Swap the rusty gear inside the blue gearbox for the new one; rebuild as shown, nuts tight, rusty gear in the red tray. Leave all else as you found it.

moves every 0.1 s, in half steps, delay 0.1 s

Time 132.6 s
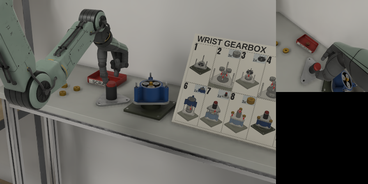C524 R474651627500600500550500587031t520521649i520590650m508552589r487548579e426618524

R501526502499500503500
R501530502
R500530500500500500500
R499530498
R499524498t500503500i500499500
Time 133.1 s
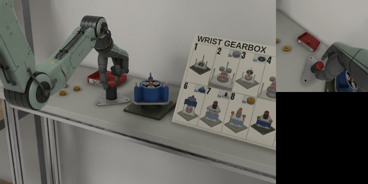C524 R474658627499600500550501587032t520521649i520591650m508552590r487548580e426618523

R500514500t500506500i500495500
Rt500509500i501492500
Rt500511500i501490500
Rt500510500i501489500
Rt500503499i500497499m500500499
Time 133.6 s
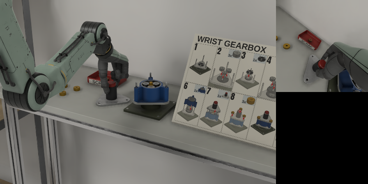C524 R474661627499600500550500587020t520529649i520584650m508552590r487548580e426619523

Rt501510497i501491497m500500497r500500497
Rt501517495i502484495m500500496r500500496
Rm500500496
Rt501519495i502483496m500500496r500500497
Rm500500496r500500497
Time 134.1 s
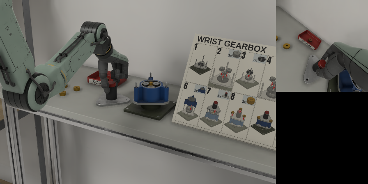C524 R473661627499600500550500587018t520530648i520583649m508552585r487548575e426619522

R500496500m500500496r500500497
Rm500500496r500500497
R501496502m500500496r500501497
hold
Rm500501497r500501497
